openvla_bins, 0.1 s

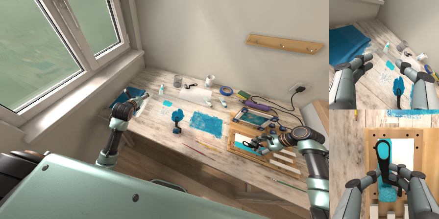R 538 227 660, -28 48 83, 37 -74 56, 13, tips 0 -14 145, 12 17 145, -12 16 145. L -142 -79 686, 15 -38 91, 89 -35 -30, 50, tips 0 34 145, 12 -33 146, -12 -33 147. Base. Head 14 52. Camera 726, 0 -62 -79

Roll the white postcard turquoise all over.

127 127 131 128 128 128 0 128 128 128 128 128 128 128 128 128 128 128 128 128 128 128 102 128 128 128 128 128 128 128 128 128 128 128 128 128 128
